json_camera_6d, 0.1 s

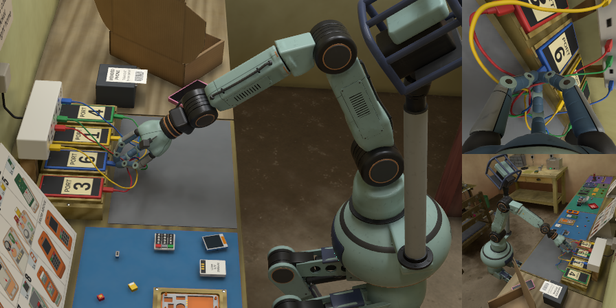R -280 15 1868, -82 50 29, -37 -83 41, 0, tips 0 -9 147, 5 3 146, -9 2 147. Base. Camera 1227, 9 -79 -61
{"arm": {"position": [-0.280, 0.015, 1.868], "rotation": [-0.443, -0.226, -0.868, -0.372, -0.834, 0.407], "gripper": 0.000, "thumb": [0.000, -0.009, 0.147], "index": [0.005, 0.003, 0.146], "middle": [-0.009, 0.002, 0.147]}, "base": [0.000, 0.000, 0.000]}

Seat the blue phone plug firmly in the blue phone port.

{"arm": {"position": [-0.292, 0.015, 1.868], "rotation": [-0.434, -0.232, -0.870, -0.368, -0.836, 0.407], "gripper": 0.000, "thumb": [0.000, -0.001, 0.144], "index": [0.000, 0.000, 0.143], "middle": [0.000, 0.000, 0.143]}, "base": [0.000, 0.000, 0.000]}
